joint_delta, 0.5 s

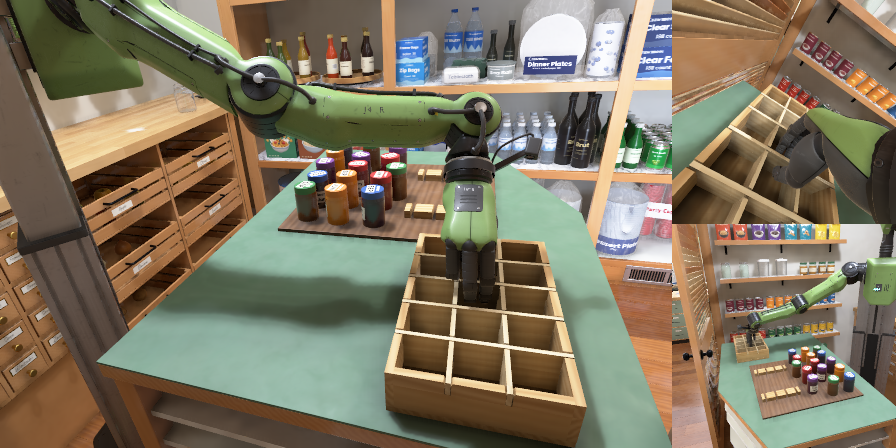R joints 34 50 37 -93 106, 349 -709 951, -1 -8 -100, -79 -61 6, 17, tips 15 31 124, 23 62 125, 6 63 125, -10 40 66. Torso joints 808. Base. Camera -39 -990 1293, 47 75 -46, 82 -57 -8

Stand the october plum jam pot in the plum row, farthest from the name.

R501497491510503499t500500500i500500500m500499500r500500500 T555 B500500500
